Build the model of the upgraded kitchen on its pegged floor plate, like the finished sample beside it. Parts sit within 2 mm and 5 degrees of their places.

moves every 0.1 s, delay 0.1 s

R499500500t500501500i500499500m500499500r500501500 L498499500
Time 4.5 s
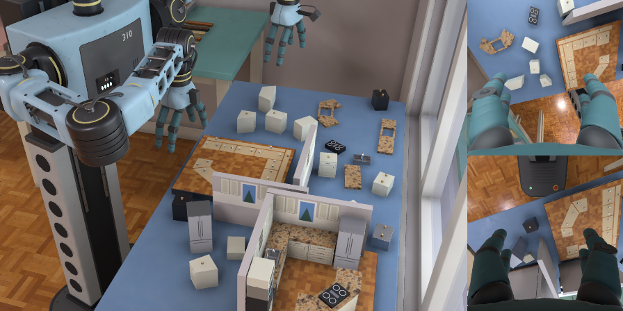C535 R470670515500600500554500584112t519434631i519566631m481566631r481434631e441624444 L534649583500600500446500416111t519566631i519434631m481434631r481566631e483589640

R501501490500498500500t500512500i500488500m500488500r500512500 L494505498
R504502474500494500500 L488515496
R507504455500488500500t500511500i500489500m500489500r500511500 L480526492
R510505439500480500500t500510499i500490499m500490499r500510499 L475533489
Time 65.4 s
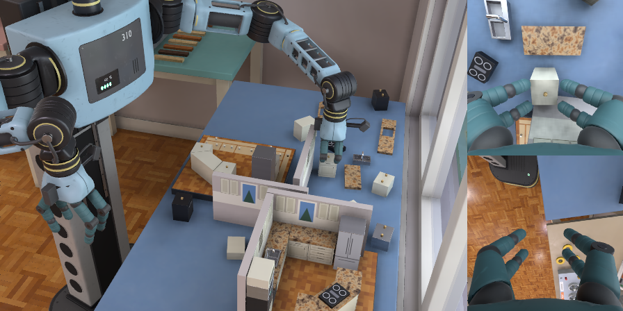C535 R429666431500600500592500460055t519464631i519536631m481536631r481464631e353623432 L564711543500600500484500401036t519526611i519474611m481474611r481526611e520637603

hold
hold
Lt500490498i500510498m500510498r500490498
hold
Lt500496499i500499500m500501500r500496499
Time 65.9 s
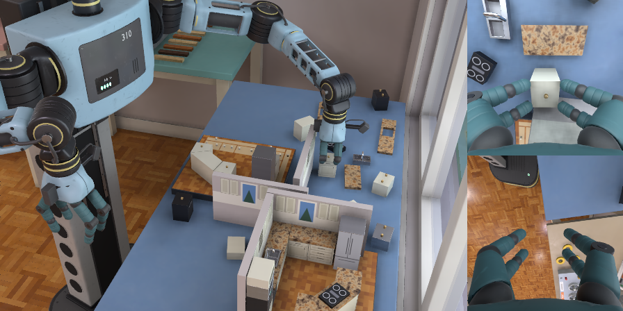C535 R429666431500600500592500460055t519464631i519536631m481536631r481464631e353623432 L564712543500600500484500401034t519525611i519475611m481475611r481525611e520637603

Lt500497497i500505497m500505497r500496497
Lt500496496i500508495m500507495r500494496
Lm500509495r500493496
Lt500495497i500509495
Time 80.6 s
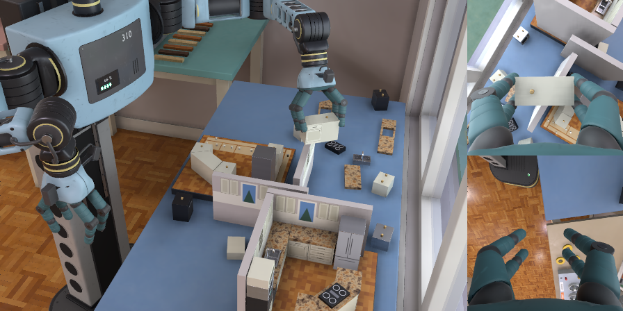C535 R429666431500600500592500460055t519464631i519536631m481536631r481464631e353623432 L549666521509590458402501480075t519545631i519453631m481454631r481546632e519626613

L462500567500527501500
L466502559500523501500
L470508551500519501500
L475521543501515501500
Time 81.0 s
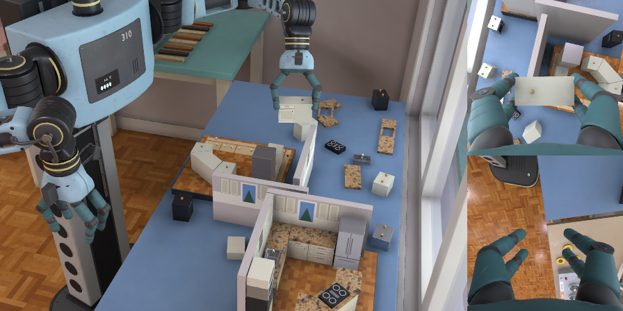C535 R429666432500600500592500460055t519464631i519536631m481536631r481464631e353623432 L538666540498590457400501506075t519545631i519453631m481454631r481546632e507626633

L478536539501513501500
L479549536501510501500
L481557533500508501500
L484560523500506500500
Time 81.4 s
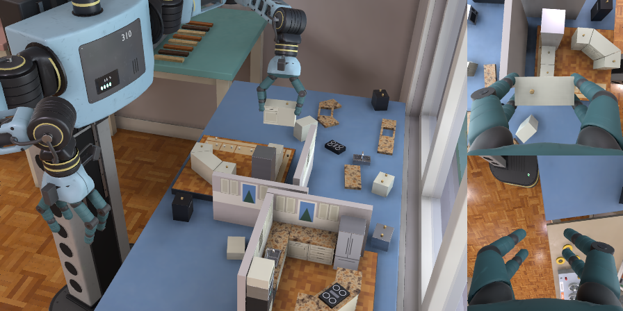C535 R429666431500600500592500460055t519464631i519536631m481536631r481464631e353623432 L530677554491591458402501522075t519545631i519453631m481454631r481546632e497625643

L488558512
L493549504
L496537500
L497522500
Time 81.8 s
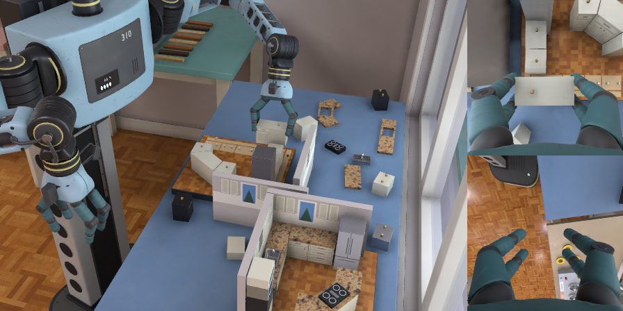C535 R429666431500600500592500460055t519464631i519536631m481536631r481464631e353623432 L526698559489590459404500527075t519545631i519453631m481454631r481546632e495626645

hold
hold
hold
hold
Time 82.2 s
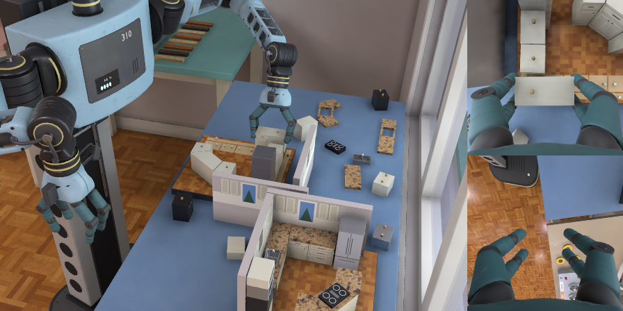C535 R429666432500600500592500460055t519464631i519536631m481536631r481464631e353623432 L526702559489590459404500527075t519545631i519453631m481454631r481546632e496627644

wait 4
L499502498501501500500
L498505496501502500500
L498507496
L498507498
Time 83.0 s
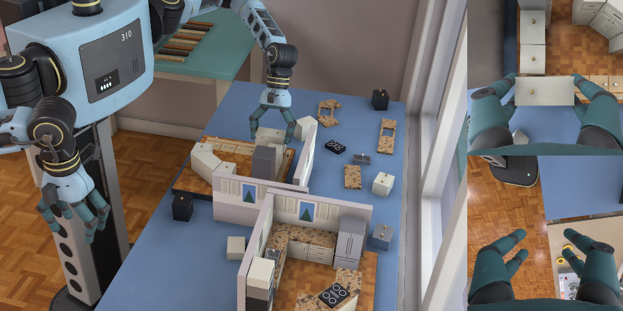C535 R429666432500600500592500460055t519464631i519536631m481536631r481464631e353623432 L526703558488591460404500528075t519545631i519453631m481454631r481546632e496627643

L499506500
L499505500
L499506500
L499506500
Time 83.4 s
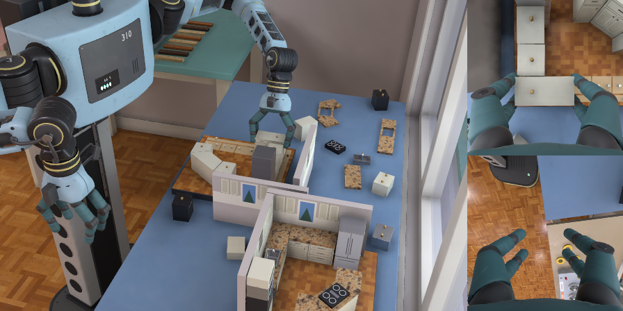C535 R429666431500600500592500460055t519464631i519536631m481536631r481464631e353623432 L525705558488591460404500529075t519545631i519453631m481454631r481546632e497628643

L500506501
L500504500
hold
hold
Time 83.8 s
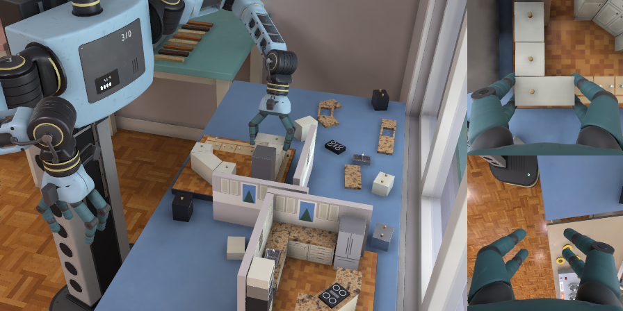C535 R429666431500600500592500460055t519464631i519536631m481536631r481464631e353623432 L525707558488591460404500529075t519545631i519453631m481454631r481546632e498629642

L500501501t500488500i500518500m500518500r500483500
Lt500501500i500501500m500501500r500501500
Lt500502500i500498500m500498500r500502500
Lt500504500i500496500m500496500r500504500
L499499501t500508500i500492500m500492500r500507500
L499496501t500508500i500492500m500492500r500508500
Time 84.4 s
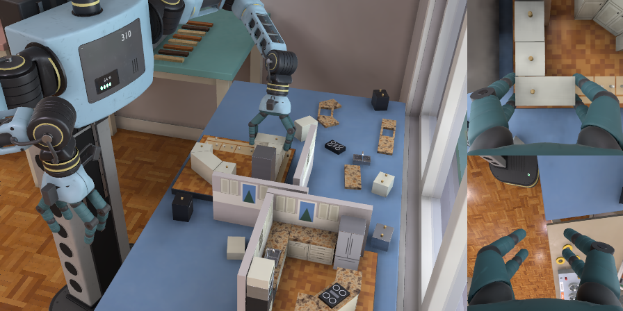C535 R429666431500600500592500460055t519464631i519536631m481536631r481464631e353623432 L525707558488591460404500529081t519548631i519451631m481452631r481549632e498629642

L499493500t500505500i500496500m500496500r500504500
L499490500t500501500r500501499
L499486500
L500484500t500499500
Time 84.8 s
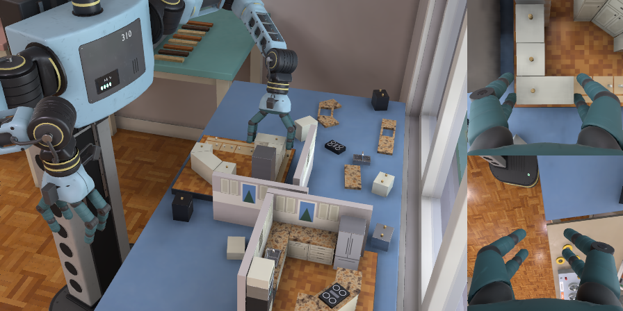C535 R429666431500600500592500460055t519464631i519536631m481536631r481464631e353623432 L525705558488591460404500529094t519555631i519445632m481445632r481555632e497628643

L500487500
L499493501
hold
hold
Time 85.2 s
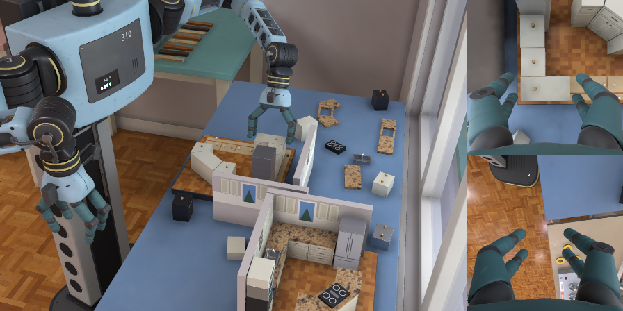C535 R429666431500600500592500460055t519464631i519536631m481536631r481464631e353623432 L525701558488591460404500529093t519554631i519445632m481446632r481554631e497627643

hold
L500483502500499500500t500488500i500510499m500510499r500488500
L502468504500496500500
L507463509500488500500t500488500i500511500m500511500r500488500
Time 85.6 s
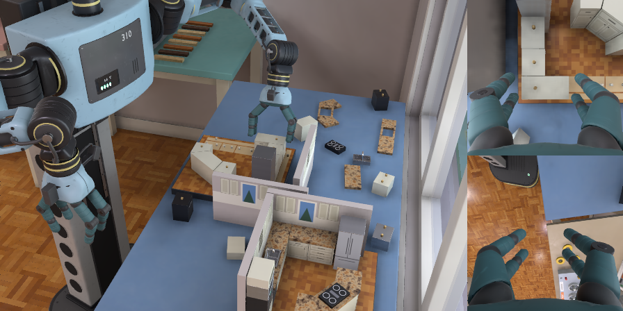C535 R429666431500600500592500460055t519464631i519536631m481536631r481464631e353623432 L526698558488591460404500528083t519549631i519449631m481450631r481550631e496627644

L512469515500478500500t500488500i500512500m500512500r500488500
Re500499500 L516481520500466500500t500495500i500512500m500512500r500490500e477493515
L518490523500456500500t500495500i500510500m500505500r500495500
L518496523500448500500t500496500i500505500m500505500r500496500
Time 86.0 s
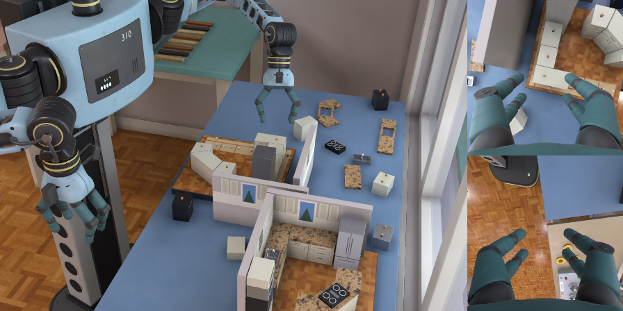C535 R429666431500600500592500460055t519464631i519536631m481536631r481464631e353623432 L530689563500591459400500500058t519537631i519462631m481463631r481536631e490624648

L518499523500444500500t500497500i500503500m500503500r500496500
L517499521499442499500t500492499i500511498m500513498r500487498
L516499520499442499500t500497500i500505500m500504500r500496500
L516499518499442499500t500501500i500499500m500499500r500501500
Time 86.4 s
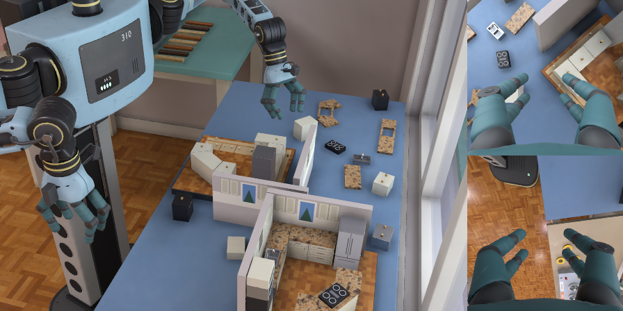C535 R429666431500600500592500460055t519464631i519536631m481536631r481464631e353623432 L537689571525591467420500440045t519531631i519470631m481469631r481529631e484621651

L516499518500441500500t500503501m500496501
L518499519500441499500t500502500
L519499519500441499500i500498500
L520500521500442499500
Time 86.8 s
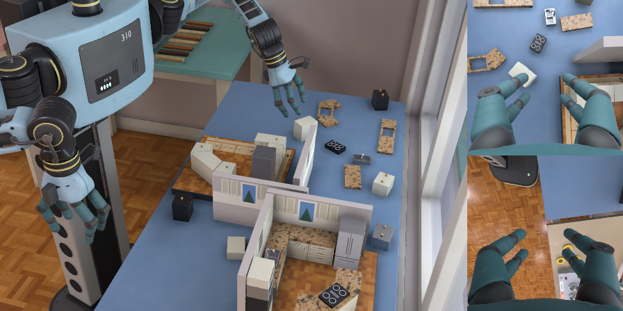C535 R429666431500600500592500460055t519464631i519536631m481536631r481464631e353623432 L543689577540591490475500403050t519533631i519467631m481467631r481532631e486622650

L521501522500445499500
L520508522501453499500
L518516520501462500500
L512524515501475500500
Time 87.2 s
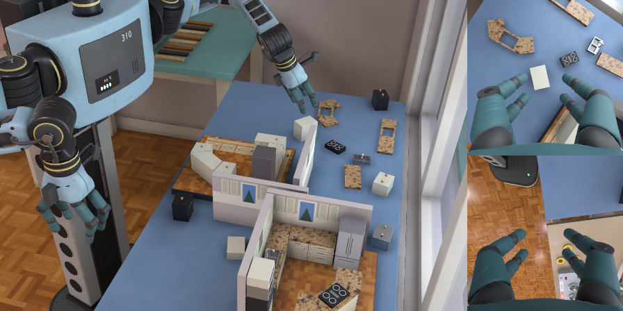C535 R429666431500600500592500460055t519464631i519536631m481536631r481464631e353623432 L551690585540591515535500406050t519533631i519467631m481467631r481533631e494625645

L507527509501486500500
L502520505
hold
L499503501
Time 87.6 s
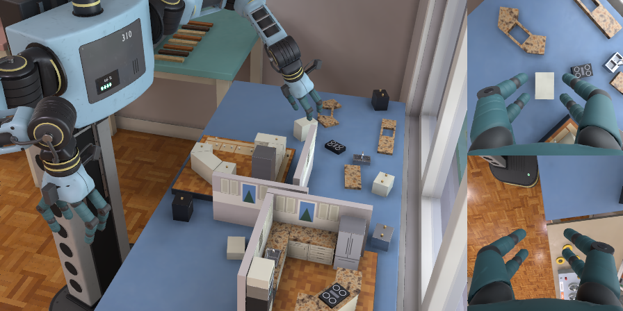C535 R429666432500600500592500460055t519464631i519536631m481536631r481464631e353623432 L553697588536591522551500414050t519533631i519467631m481467631r481533631e499628642

hold
hold
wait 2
L499509500
L499519500
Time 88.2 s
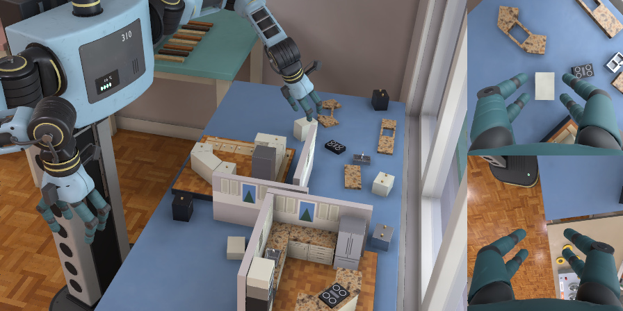C535 R429666431500600500592500460055t519464631i519536631m481536631r481464631e353623432 L553698588536591522551501414050t519533631i519467631m481467631r481533631e499628641

L499528500
L499530500
L499528501
L499522501
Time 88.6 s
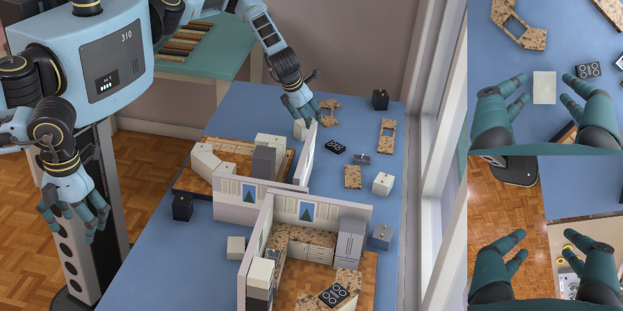C535 R429666431500600500592500460055t519464631i519536631m481536631r481464631e353623432 L553705588536591522551501414050t519533631i519467631m481467631r481533631e500631640

L499514501
hold
hold
hold
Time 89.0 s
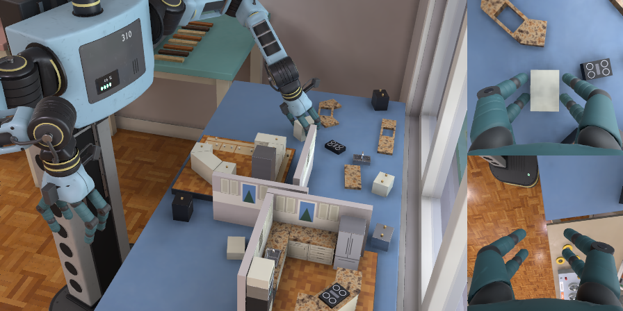C535 R429666431500600500592500460055t519464631i519536631m481536631r481464631e353623432 L553712588536591522551501414050t519533631i519467631m481467631r481533631e501632639

hold
L499499500t500488500i500512500m500512500r500488500
hold
Lt500488500i500512500m500512500r500488500
Lt500497499i500506499m500507498r500494499
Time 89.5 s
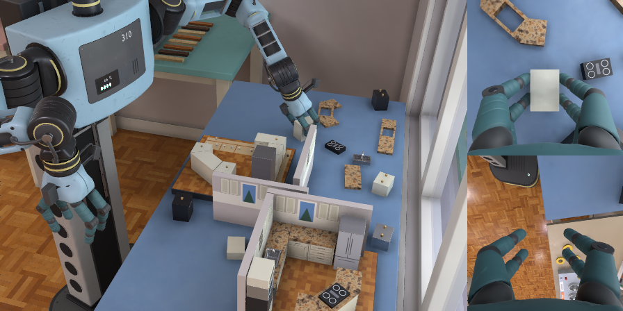C535 R429666431500600500592500460055t519464631i519536631m481536631r481464631e353623432 L553712588536591522551501414036t519525632i519473632m481473632r481526632e501632639

Lt500489496i500519494m500519493r500482494
Lt500482492i500530487m500531486r500471487
Lt500480492i500532486m500532486r500469486
hold
Li500530487
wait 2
L498485499500498500500
